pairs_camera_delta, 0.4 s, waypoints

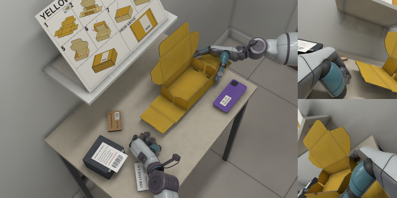R 235 -125 1577, -64 75 -19, -74 -54 39, 119, tips 22 -12 151, 30 137 148, 6 137 150. L -5 148 1468, 18 -37 91, 90 43 0, 0, tips 30 -55 100, 26 -60 154, 8 -55 93. Base. Camera 1338, -5 -53 -85

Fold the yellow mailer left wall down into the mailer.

R: position x=+0 y=+0 z=+0 rotation rx=-0.1 ry=-0.1 rz=+0.0 grip=-5 thumb thumb_x=+0 thumb_y=+20 thumb_z=+3 index index_x=-1 index_y=-11 index_z=+4 middle middle_x=+0 middle_y=-11 middle_z=+2 | L: position x=+12 y=-11 z=+5 thumb thumb_x=-1 thumb_y=-1 thumb_z=+0 index index_x=+0 index_y=+0 index_z=+0 middle middle_x=+0 middle_y=+0 middle_z=+0 | base forward=+0 left=+0 turn_left=+0.0
